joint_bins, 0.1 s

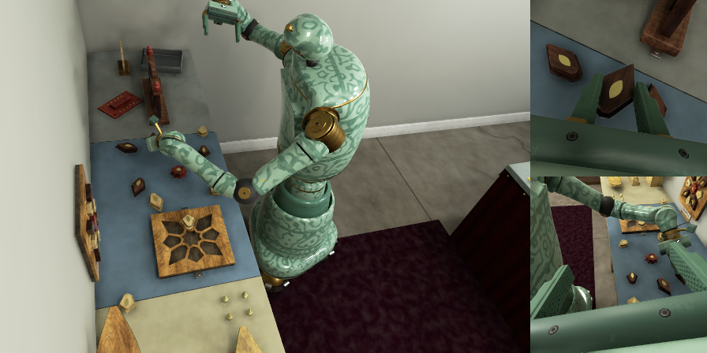R joints 66 62 -10 116 -75 100 -74, 395 -229 387, 0 92 -40, 97 10 23, 110. L joints 60 17 -43 80 -129 68 -51, 645 -12 77, 33 -75 -58, -92 -40 -1, 35. Torso joints 243. Base. Camera 550 1148 1161, -20 -65 -73, -98 14 14

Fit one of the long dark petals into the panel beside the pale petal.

128 128 128 128 128 128 128 255 119 140 133 145 121 126 143 60 128 128 128 128
